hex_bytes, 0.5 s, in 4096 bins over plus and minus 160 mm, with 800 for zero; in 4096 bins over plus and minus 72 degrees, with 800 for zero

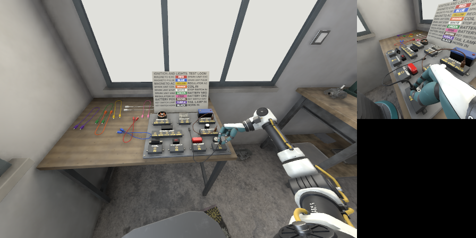R 248 522 398, -49 72 -49, -71 0 70, 0, tips 16 36 124, 16 58 126, 7 45 62, -10 43 56, -22 42 51. Base. Camera 594, 2 68 74, 100 -3 0

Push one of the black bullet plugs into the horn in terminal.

7CA804850800800800FFF7F97D680F7F582B812800800800800800800800800800800800800
